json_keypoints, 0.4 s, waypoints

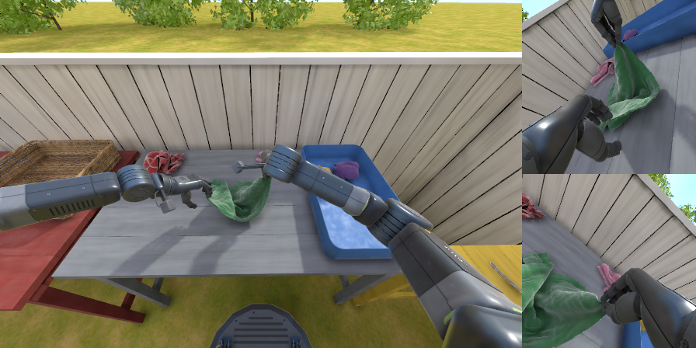R 520 -19 954, 18 1 -98, 98 9 18, 0, tips 15 40 124, 22 52 126, 4 51 126, -13 47 121, -28 49 109. L 463 212 888, 9 -8 -99, -73 67 -12, 45, tips 15 -17 124, 20 -77 126, 4 -77 125, -13 -77 122, -28 -79 109. Base. Head 0 43. Camera 94 2 1388, 70 0 -71, 0 -100 0
{"right": {"points": [498.7, -20.5, 1071.7, 509.9, -19.7, 951.9, 529.5, -18.0, 955.4], "thumb": [15.3, 39.6, 123.8], "index": [22.2, 52.4, 126.3], "middle": [3.8, 51.0, 125.5], "ring": [-12.7, 47.1, 121.2], "little": [-28.0, 48.7, 109.4]}, "left": {"points": [452.2, 221.8, 1006.8, 439.3, 234.2, 883.8, 486.9, 190.7, 891.6], "thumb": [15.2, -16.9, 124.3], "index": [20.5, -76.6, 125.8], "middle": [3.9, -77.1, 125.3], "ring": [-12.6, -76.9, 121.6], "little": [-27.6, -78.9, 109.2]}, "base": [0.0, 0.0, 0.000], "head": [0.000, 0.750]}

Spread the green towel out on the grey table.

{"right": {"points": [498.5, -21.2, 1070.9, 509.7, -20.3, 951.0, 529.3, -18.5, 954.5], "thumb": [19.6, 71.9, 105.8], "index": [19.0, 31.2, 115.8], "middle": [4.8, 40.7, 119.7], "ring": [-12.7, 47.4, 121.1], "little": [-28.0, 49.3, 109.4]}, "left": {"points": [511.8, 198.7, 1033.3, 496.8, 216.4, 911.1, 539.4, 167.2, 916.2], "thumb": [15.3, -16.5, 124.3], "index": [20.4, -77.7, 125.6], "middle": [4.1, -76.6, 125.1], "ring": [-12.6, -76.5, 121.6], "little": [-27.5, -77.7, 109.1]}, "base": [0.0, -0.1, 0.000]}
